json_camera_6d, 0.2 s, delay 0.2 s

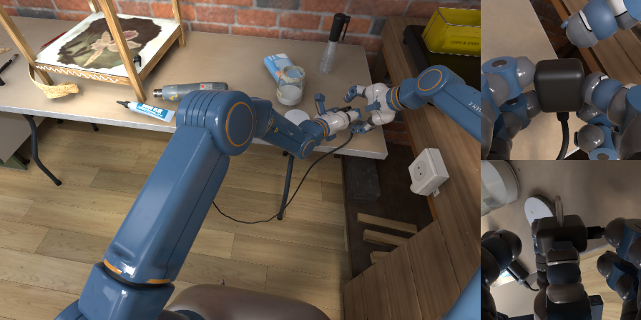R 331 -141 752, -44 8 90, 33 94 8, 58, tips 0 -41 116, 15 40 117, -15 40 118. L 306 -134 771, 75 -40 53, 57 -3 -82, 29, tips 0 25 114, 16 -27 117, -15 -26 117. Camera 626, 0 -61 -79
{"right": {"position": [0.331, -0.141, 0.752], "rotation": [0.837, -0.333, 0.435, 0.332, 0.940, 0.082], "gripper": 0.058, "thumb": [0.000, -0.041, 0.116], "index": [0.015, 0.040, 0.117], "middle": [-0.015, 0.040, 0.118]}, "left": {"position": [0.306, -0.134, 0.771], "rotation": [-0.349, -0.914, -0.206, 0.568, -0.031, -0.823], "gripper": 0.029, "thumb": [0.000, 0.025, 0.114], "index": [0.016, -0.027, 0.117], "middle": [-0.015, -0.026, 0.117]}}

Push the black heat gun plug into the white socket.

{"right": {"position": [0.358, -0.141, 0.715], "rotation": [0.837, -0.333, 0.435, 0.332, 0.940, 0.082], "gripper": 0.058, "thumb": [0.000, -0.041, 0.116], "index": [0.015, 0.041, 0.117], "middle": [-0.015, 0.040, 0.118]}, "left": {"position": [0.306, -0.134, 0.770], "rotation": [-0.349, -0.914, -0.207, 0.568, -0.030, -0.823], "gripper": 0.014, "thumb": [0.000, 0.003, 0.099], "index": [0.016, -0.004, 0.105], "middle": [-0.015, -0.005, 0.106]}}
